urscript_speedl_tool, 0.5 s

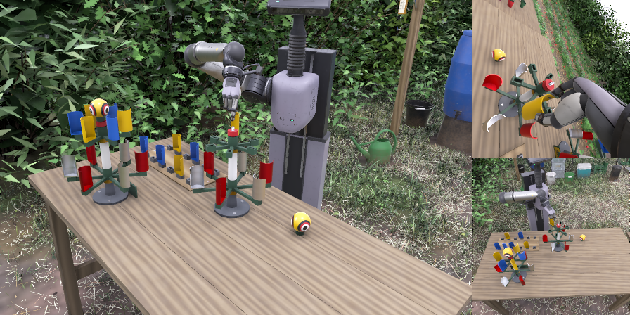R 0 384 1189, 1 100 1, -13 2 -99, 24, tips 13 14 105, 12 64 105, 6 37 53, -8 35 47. Base. Camera 686, 1 41 91, 100 -2 0

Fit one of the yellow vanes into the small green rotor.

speedl(in_tool([0.074, 0.014, 0.000, -0.02, 0.02, 1.05]), a=5)
rq_move(229)
set_thumb([-0.002, -0.007, 0.001])
set_index([0.001, 0.007, 0.002])
set_middle([0.000, 0.000, 0.000])
set_ring([0.000, 0.002, 0.000])
set_base([0.000, 0.000, 0.000])
